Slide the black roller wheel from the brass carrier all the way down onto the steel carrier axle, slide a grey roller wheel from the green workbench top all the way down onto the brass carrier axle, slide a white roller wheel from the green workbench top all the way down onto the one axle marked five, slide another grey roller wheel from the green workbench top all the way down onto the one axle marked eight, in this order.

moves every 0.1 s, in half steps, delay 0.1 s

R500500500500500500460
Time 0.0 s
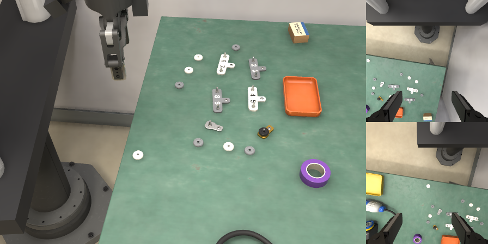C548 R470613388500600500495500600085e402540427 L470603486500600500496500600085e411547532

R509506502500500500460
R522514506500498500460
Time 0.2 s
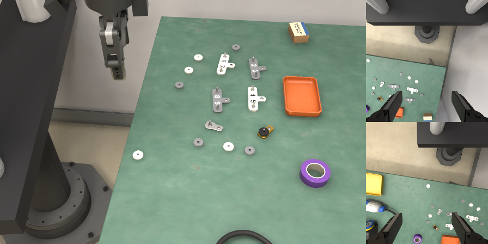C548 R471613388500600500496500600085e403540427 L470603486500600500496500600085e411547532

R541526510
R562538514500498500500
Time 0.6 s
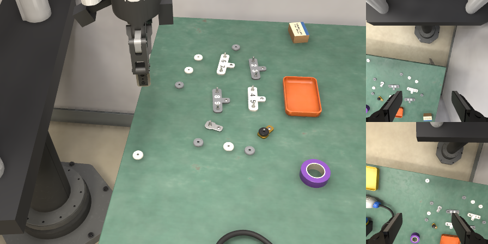C548 R484621391499600500493500600082e416546431 L470603486500600500496500600085e411547532

R586560519502498498460
R587562519502498498466
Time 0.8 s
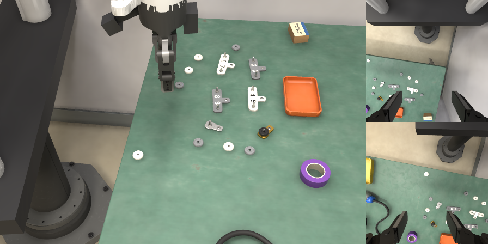C548 R493628393499600500492500600056e425552432 L470603486500600500496500600085e410547532

R586562519500498498500
R584564520500498498500
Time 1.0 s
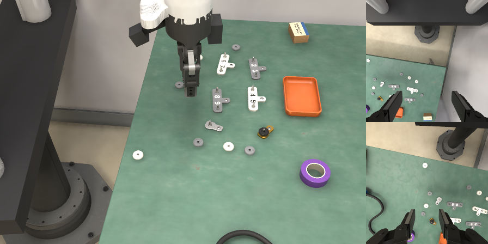C548 R503635395499600500491500600037e434558432 L470603486500600500496500600085e410547532

R584566520
R581568518501498496500
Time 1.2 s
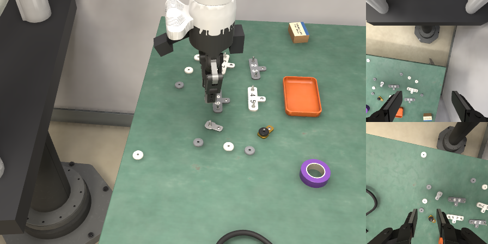C548 R512642397499600500491500600036e442564432 L470603486500600500496500600085e410547532

R580572521502496498500
R577572519500496498500
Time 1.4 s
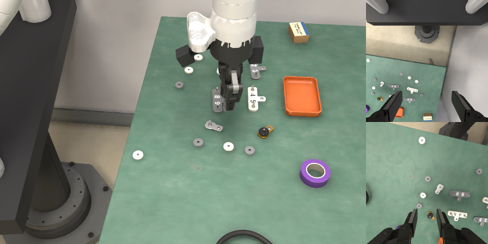C548 R520650399499600500489500599036e449571431 L469603486500600500496500600085e410547532

R573572518
R567568517501498496500e549566490
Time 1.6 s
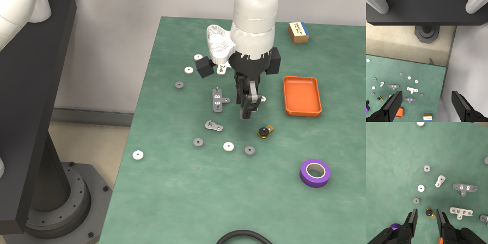C548 R528658402499600499489500599036e456579429 L470603486500600500496500600085e411547532

R551556510502498498500
R534538507500498498500
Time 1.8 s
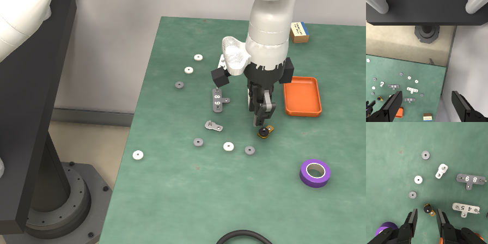C548 R534665403499600500488500599036e461586428 L470603486500600500496500600085e411547532

R521518504
R509508504502498498500
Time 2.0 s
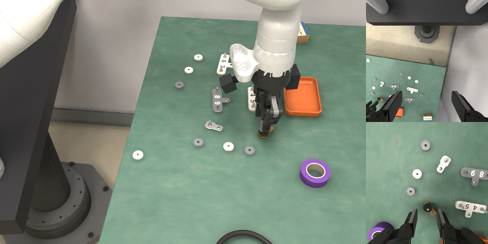C548 R537667404499600500487500599036e462588427 L470603486500600500496500600085e411547532

R504504497
R502500500
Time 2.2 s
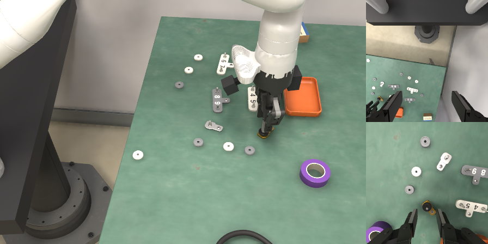C548 R537668403500600500487500599036e462588427 L470603486500600500496500600085e411547532

hold
hold
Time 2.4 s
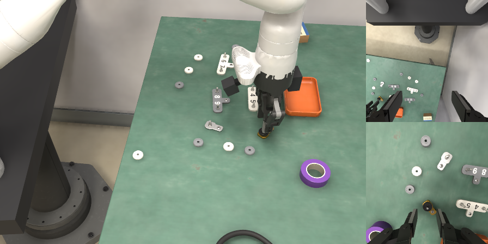C548 R537668403500600500487500599036e462588427 L470603486500600500496500600085e411547532

R500500500
R500508500
R502518502
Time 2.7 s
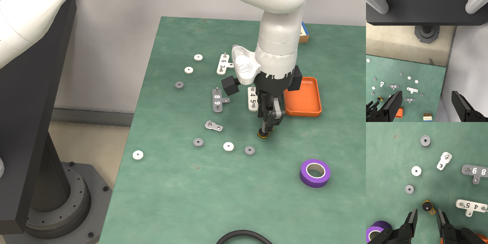C548 R537668403500600500487500599036e462588427 L470603486500600500496500600085e411547532

R502528502
R502530502
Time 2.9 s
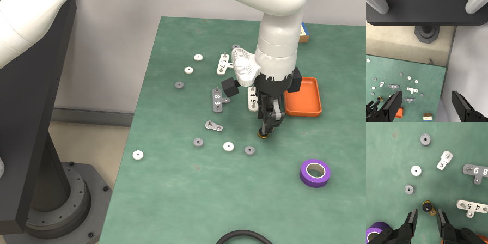C548 R538671404500600500487500599036e463590428 L470603486500600500496500600085e411547532

R500522500
R500514500
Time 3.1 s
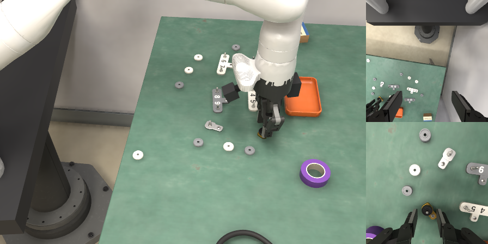C548 R538674404500600500487500599036e463591428 L470603486500600500496500600085e411547532

R500508500
R500506500
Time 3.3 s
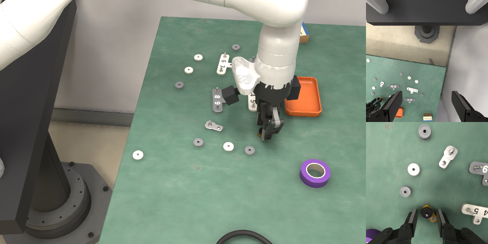C548 R538675403500600500487500599036e463591428 L470603486500600500496500600085e411547532

hold
R500500500498500500478
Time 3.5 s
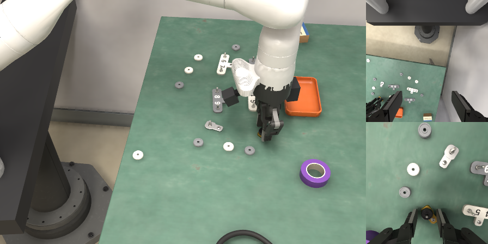C548 R538676404500600500487500599036e463591429 L470603486500600500496500600085e411547532

hold
hold
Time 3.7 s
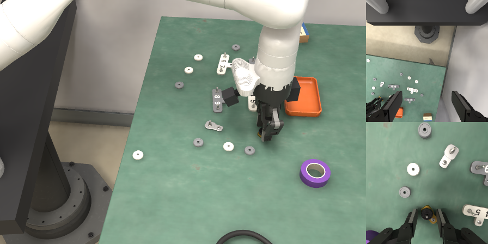C548 R538676404500600500487500599036e463591429 L470603486500600500496500600085e411547532

hold
hold
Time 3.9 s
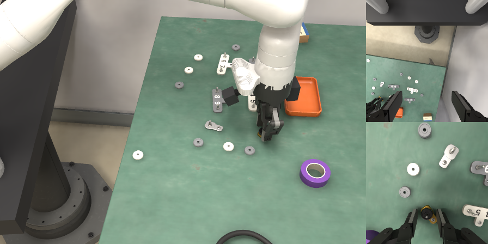C548 R538676404500600499487501599032e463591429 L470603486500600500496500600085e411547532

hold
hold
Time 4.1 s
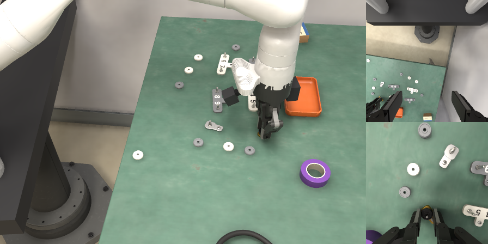C548 R538676404500600499487501599022e463591429 L470603486500600500496500600085e411547532

hold
hold
R500500500502500500490
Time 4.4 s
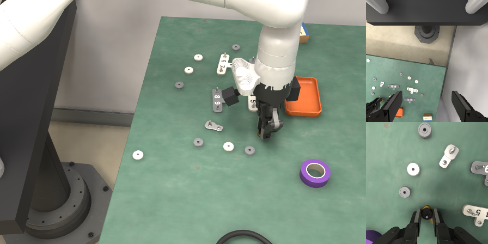C548 R538676404500600499487500599022e463591429 L470603486500600500496500600085e411547532

hold
R500500498500500500500
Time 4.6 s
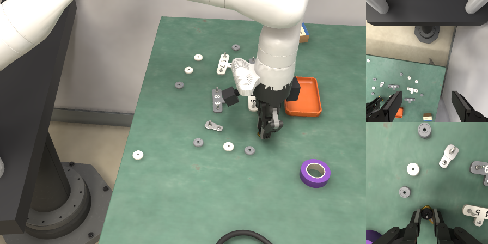C548 R538676404500600500486500599022e463591429 L470603486500600500496500600085e411547532

hold
R500500500
hold
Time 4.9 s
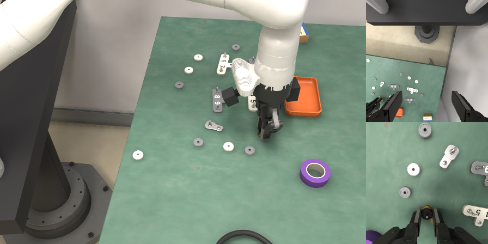C548 R538676403500600500486500599022e463591429 L470603486500600500496500600085e411547532

hold
hold
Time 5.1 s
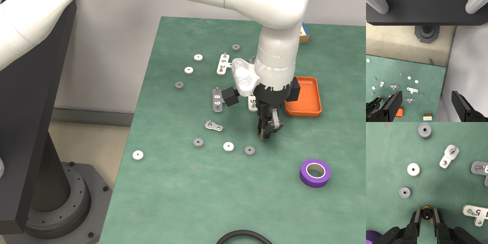C548 R538676404500600500486500599021e463591429 L470603486500600500496500600085e411547532

hold
R500490500
R500480500
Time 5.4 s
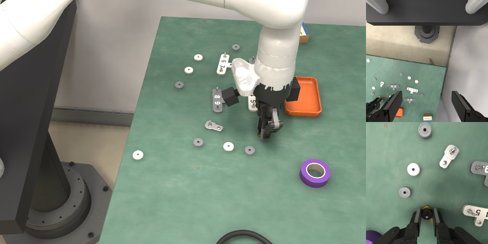C548 R538675404500600500486500599021e463591429 L470603486500600500496500600085e411547532

R500472500500502500500
R496472501500504500500
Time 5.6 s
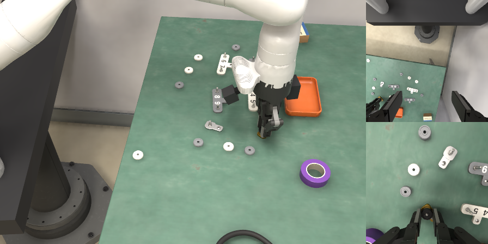C548 R538673404500600500487500599021e463590428 L470603486500600500496500600085e411547532

R480464504500504500500
R459458508500504500500
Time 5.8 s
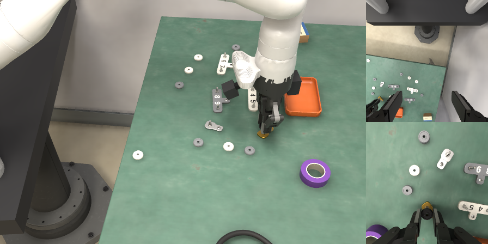C548 R537669404500600500488500599021e461587429 L470603486500600500496500600085e411547532

R436466515500504500500
R418480517500504500500e436446558
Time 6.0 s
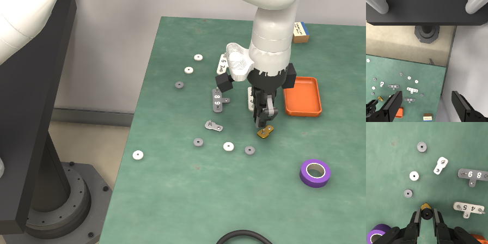C548 R531665405501600500490500599021e455580433 L470603486500600500496500600085e411547532

R412494518498504500500e434452558
R414502517498506500500
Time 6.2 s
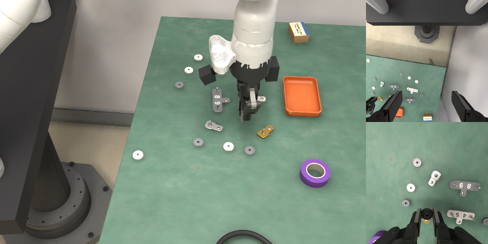C548 R522663407501600501491499600021e447574440 L470603486500600500496500600085e411547532

R431510514498506502500
R457510509498504502500
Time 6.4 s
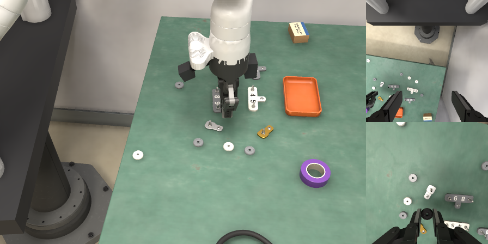C548 R512664409501600500494500600021e441570444 L470603486500600500496500600085e411547532

R478508504
R490506502
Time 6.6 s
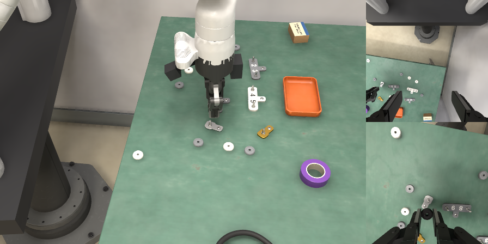C548 R509665410501600500495500600021e440570445 L470603486500600500496500600085e411547532

R496502501
hold
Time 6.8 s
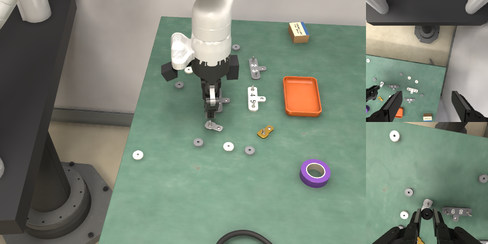C548 R508666410500600500495500600021e439569445 L470603486500600500496500600085e411547532

R500500502500502500500
hold
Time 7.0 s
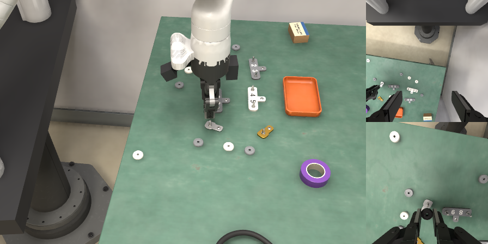C548 R508666410500600500495500600021e439569445 L470603486500600500496500600085e411547532

hold
R502510500
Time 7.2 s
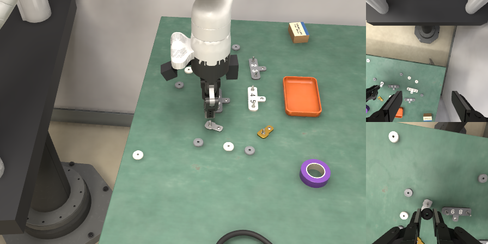C548 R508666410500600500496500600021e439570446 L470603486500600500496500600085e411547532

R502520500
R502526500
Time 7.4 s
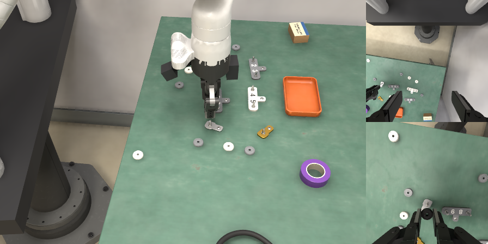C548 R508667410500600500496500600021e440571446 L470603486500600500496500600085e411547532

R502522502
R500518500
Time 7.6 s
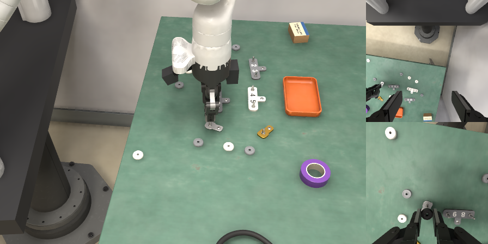C548 R509670410500600500496500600021e441572446 L470603486500600500496500600085e411547532

R500514500
R500510500
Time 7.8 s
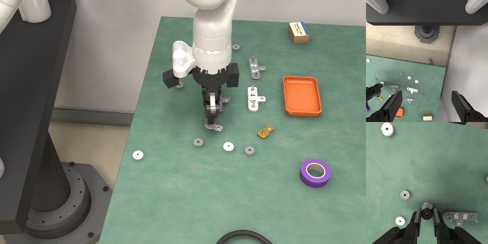C548 R508672410500600500496500600021e441572446 L470603486500600500496500600085e411547532

R500508500
R500508500
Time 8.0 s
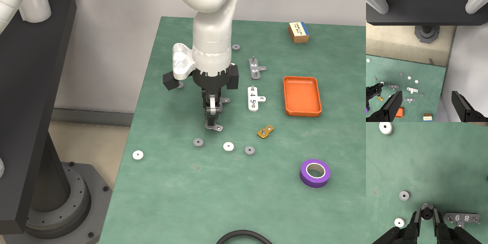C548 R508673410500600500496500600021e442572446 L470603486500600500496500600085e411547532

R500508502
hold
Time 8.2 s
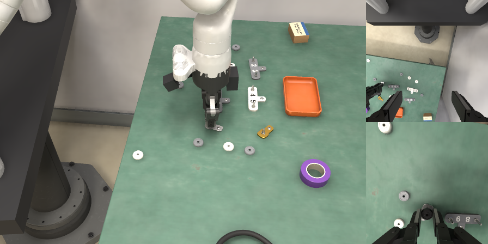C548 R508674410500600500496500600021e442573447 L470603486500600500496500600085e411547532

hold
hold
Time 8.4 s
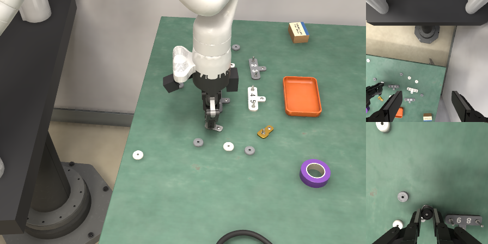C548 R508674410500600500496500600021e442573447 L470603486500600500496500600085e411547532

hold
R500504500
R500508500
R500510498
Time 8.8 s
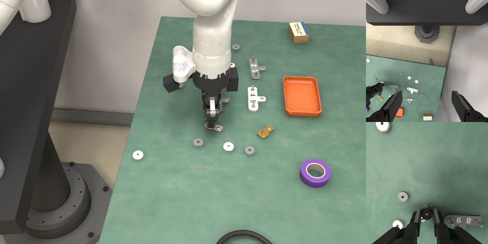C548 R509674410500600500496500600021e442573447 L470603486500600500496500600085e411547532

R500506498500500500515
hold
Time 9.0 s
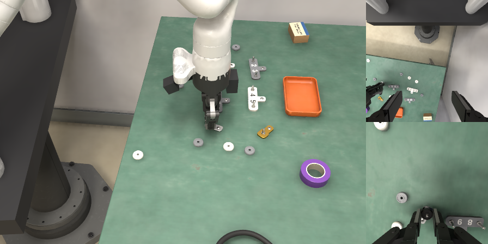C548 R508675410500600500496500600021e442573447 L470603486500600500496500600085e411547532

R500502500
hold
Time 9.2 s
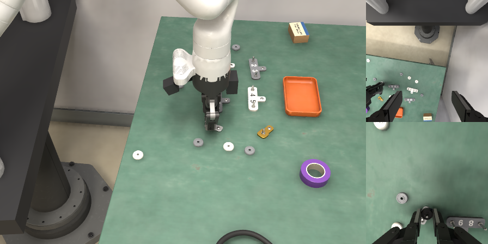C548 R508676410500600500496500600021e442573447 L470603486500600500496500600085e411547532

hold
hold
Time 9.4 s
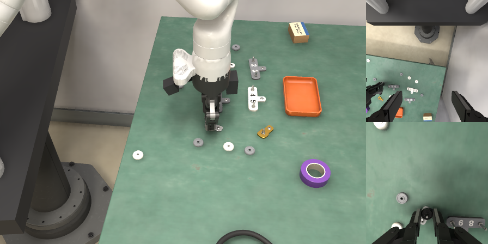C548 R508676410500600500496500600033e442574447 L470603486500600500496500600085e411547532

hold
hold
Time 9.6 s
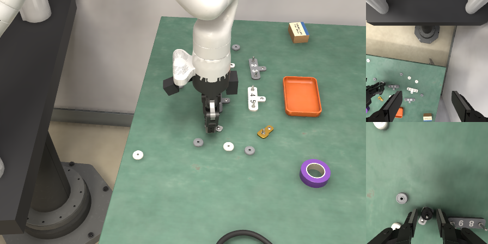C548 R508676410500600500496500600037e442574447 L470603486500600500496500600085e411547532

R500486502
R502474500
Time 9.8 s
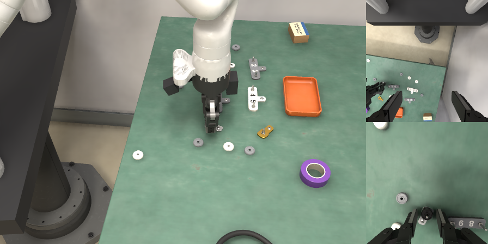C548 R508675410500600500496500600037e442573447 L470603486500600500496500600085e411547532

R513462491
R524464477
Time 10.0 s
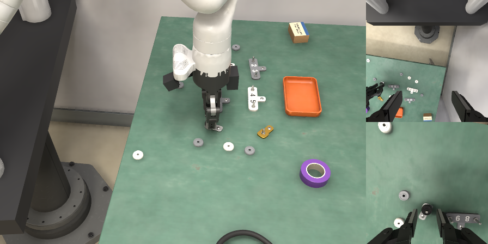C548 R509671410500600500496500600037e442572446 L470603486500600500496500600085e411547532

R547470458
R564484442
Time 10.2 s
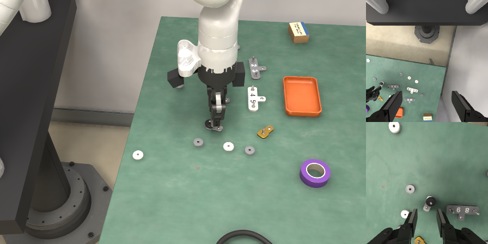C548 R514667405501600499496501600037e445573441 L469603486500600500496500600085e411547532

R569500439
R562506445
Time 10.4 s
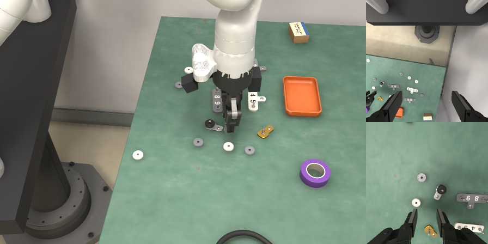C548 R522666398500600499496501600037e452577434 L470603486500600500496500600085e411547532

R545512460
R528512476
